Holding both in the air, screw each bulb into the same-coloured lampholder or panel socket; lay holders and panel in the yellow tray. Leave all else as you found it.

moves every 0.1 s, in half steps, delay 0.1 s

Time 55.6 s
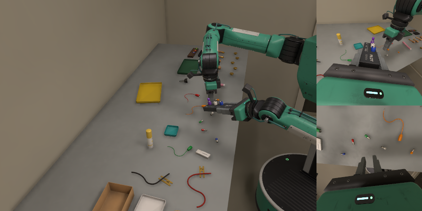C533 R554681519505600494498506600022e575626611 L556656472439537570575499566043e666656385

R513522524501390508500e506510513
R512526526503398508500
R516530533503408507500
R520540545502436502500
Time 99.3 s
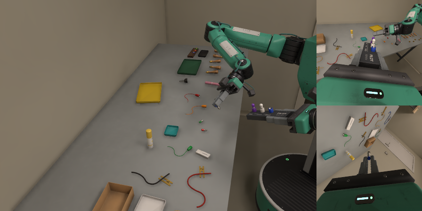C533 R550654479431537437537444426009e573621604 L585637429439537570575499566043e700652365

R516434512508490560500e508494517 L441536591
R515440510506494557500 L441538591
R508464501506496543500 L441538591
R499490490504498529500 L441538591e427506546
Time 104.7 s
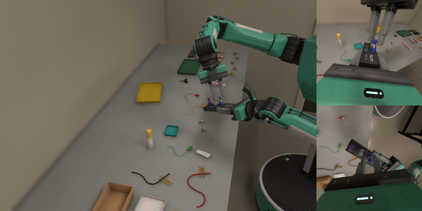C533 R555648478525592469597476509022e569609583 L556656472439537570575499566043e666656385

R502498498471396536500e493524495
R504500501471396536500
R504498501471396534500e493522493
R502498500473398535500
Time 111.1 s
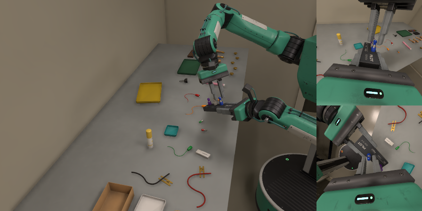C533 R555648478525592469405516472019e575594581 L556656472439537570575499566043e666656385

R502498498469392536500
R504498499471390536500e486532498
R504498501471390536500
R504498499471390536500e489530494
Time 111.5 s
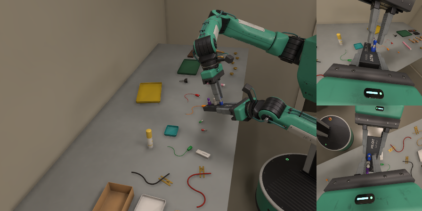C533 R554648478525592469454483413019e572601583 L556656472439537570575499566043e666656385

R502500498471390536500
R502498500471390536500e489528492
R504498501471390536500
R504498501471390536500e491526495
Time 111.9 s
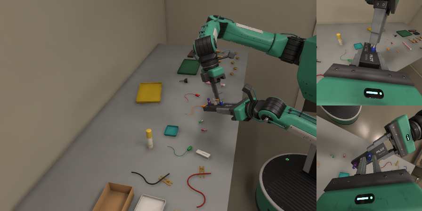C533 R554648478525592469525463411019e569607583 L556656472439537570575499566043e666656385

R504498499471390536500
R504496499471390536500e491524491
R504498499471392536500
R502498498471392536500e493524491
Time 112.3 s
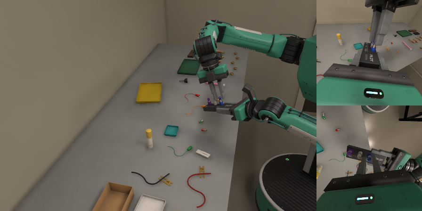C533 R554647478525592469592467477019e568613582 L556656472439537570575499566043e666656385

R502500500471390536500
R504498499471390536500e493522489
R504498499471392536500
R504498499471390536500e493520489
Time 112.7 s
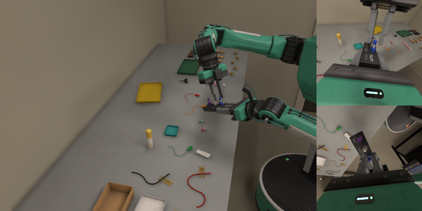C533 R554648478525592469583496555019e566618582 L556656472439537570575499566043e666656385

R504498501471390536500
R502496500471390536500e495520491
R502498498469390536500
R502498498469390536500e495520489
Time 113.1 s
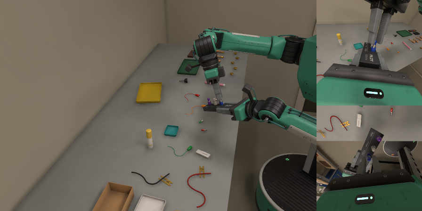C533 R554647478525592469516527595019e565622580 L556656472439537570575499566043e666656385

R504500501471392536500
R504498501470390538500e497520493
R504498499471390536500
R504496499471396534500e497518492
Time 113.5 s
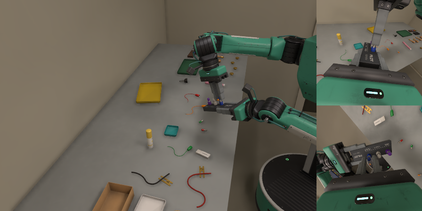C533 R554648478525592469437539567019e565626579 L556656472439537570575499566043e666656385

R502498498481436521500
hold
R504498501500496502500
hold
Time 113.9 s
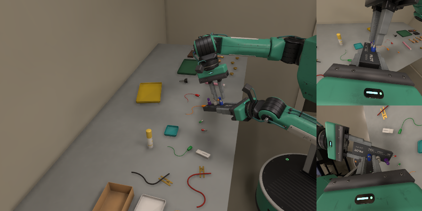C533 R554647478525592469412535533019e564629579 L556656472439537570575499566043e666656385

hold
R502498500500504498487
R502498500505514495500
R504498499514548484500
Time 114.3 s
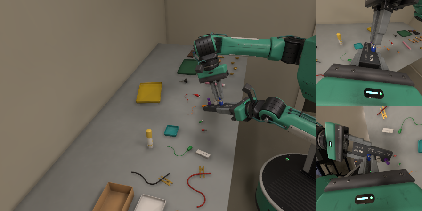C533 R554648478525592469413535534010e564629579 L556656472439537570575499566043e666656385

R504498499524584473500e502484500
R504498499527604467496
R504498501529606466500e502482500
R504498501529608464500
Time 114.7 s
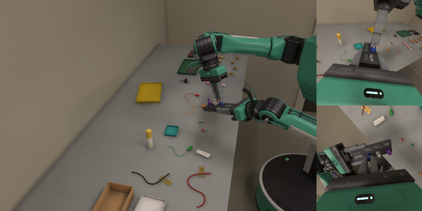C533 R554648478525592469458539582009e565626579 L556656472439537570575499566043e666656385

R502498498529608464500e502480498
R502500498529606466500
R504498501531606466500e504478501
R504498501529608464500
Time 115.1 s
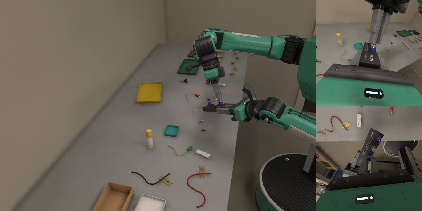C533 R554648478525592469537520591009e565622581 L556656472439537570575499566043e666656385

R504498501529608464500e504480501
R504498499529608464500
R502498498529606466500
R504498499531606464500e505478497
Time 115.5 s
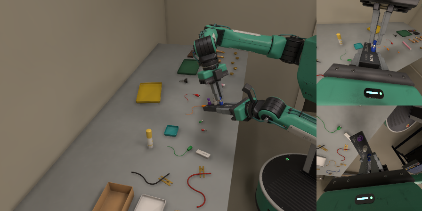C533 R554648478525592469592488537009e566618582 L556656472439537570575499566043e666656385

R504498501529606464500
R504498501529608466500e506474499
R502498500529608466500
R502498498529606466500
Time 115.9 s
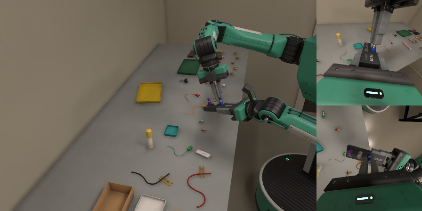C533 R554648478525592469584464459009e568613582 L556656472439537570575499566043e666656385

R502498498529606464500e507476495
R502498500529606464500
R504498501529608466500
R504498501529608466500e508472497
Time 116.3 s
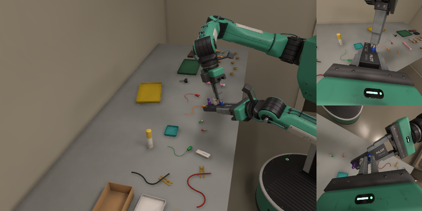C533 R554648478526592470519464409009e569608582 L556656472439537570575499566043e666656385

R502498500529608466500
R502498500529608466500
R502500500529608466500e511472495
R502498500529608466500
